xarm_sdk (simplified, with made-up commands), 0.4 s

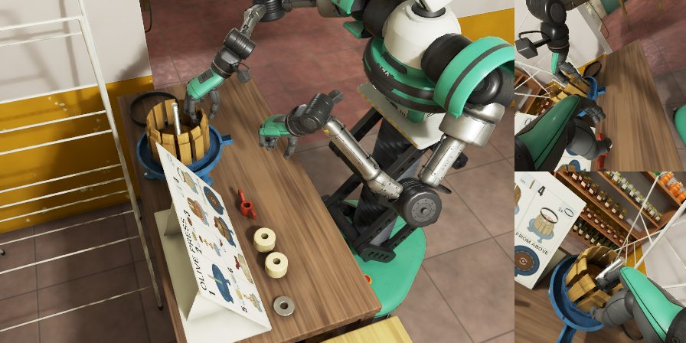R 536 -198 171, 2 3 -100, 99 -17 2, 23, tips 15 28 125, 23 66 126, 7 65 125, -10 40 64, -22 40 57. L 417 0 173, 0 0 -100, -33 94 0, 36, tips 15 -21 124, 24 -72 126, 7 -72 126, -10 -40 66, -21 -39 60. Base. Camera 877 710 1018, -33 -59 -74, -88 47 2
right.set_servo_cartesian([535.5, -197.9, 171.3, 179.0, -1.9, 80.4])
right.set_gripper_position(203)
right.move_thumb(14.9, 27.7, 124.6)
right.move_index(23.3, 66.0, 126.0)
right.move_middle(6.6, 65.3, 125.4)
right.move_ring(-9.8, 40.3, 63.6)
right.move_little(-21.7, 39.7, 56.6)
left.set_servo_cartesian([416.6, 0.0, 173.1, -179.8, 0.1, -160.5])
left.set_gripper_position(317)
left.move_thumb(14.8, -21.2, 124.4)
left.move_index(23.7, -72.0, 125.6)
left.move_middle(6.5, -71.9, 125.5)
left.move_ring(-10.1, -40.1, 66.2)
left.move_little(-21.0, -39.4, 59.5)
base.move(0.0, 0.0, 0.0)

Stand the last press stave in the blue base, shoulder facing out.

right.set_servo_cartesian([535.5, -197.9, 181.6, 179.5, -2.2, 80.4])
right.set_gripper_position(207)
right.move_thumb(15.0, 27.1, 124.6)
right.move_index(23.3, 66.0, 125.0)
right.move_middle(6.6, 65.4, 125.3)
right.move_ring(-9.8, 40.0, 72.0)
right.move_little(-21.5, 39.5, 58.3)
left.set_servo_cartesian([417.1, -0.4, 172.8, -179.8, 0.1, -160.5])
left.set_gripper_position(319)
left.move_thumb(14.6, -21.0, 124.4)
left.move_index(23.7, -71.4, 125.6)
left.move_middle(6.5, -72.0, 125.5)
left.move_ring(-10.2, -40.2, 65.6)
left.move_little(-20.9, -39.7, 59.4)
base.move(0.1, 0.1, 0.0)
